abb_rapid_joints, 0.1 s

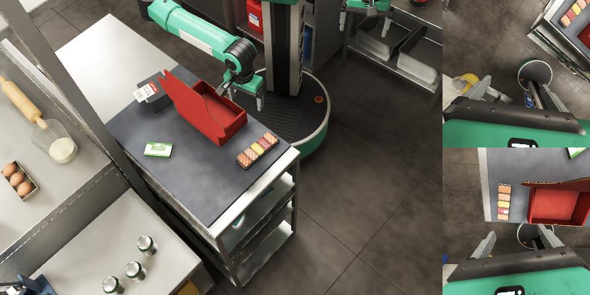R joints 98 3 -93 73 -82 90 -99, 618 90 1126, -1 -1 -100, -20 -98 1, 93. L joints 158 79 -130 129 116 -104 49, 369 386 1255, 0 0 -100, 0 -100 0, 110. Torso joints 726. Base. Camera 1336 427 2161, -44 -29 -85, -35 93 -14
T_ROB_R: MoveAbsJ [97.6,2.8,-93.4,72.6,-81.8,89.9,-99.1], vmax, fine, tool0;
T_ROB_R: g_MoveTo 93.0;
T_ROB_L: MoveAbsJ [157.7,79.2,-129.5,129.0,115.9,-104.4,48.9], vmax, fine, tool0;
T_ROB_L: g_MoveTo 110.0;
Set_torso [726.3];
Set_base [0.0,0.0,0.0];

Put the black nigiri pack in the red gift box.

T_ROB_R: MoveAbsJ [93.2,-0.7,-96.0,66.1,-84.4,86.1,-94.1], vmax, fine, tool0;
T_ROB_R: g_MoveTo 88.0;
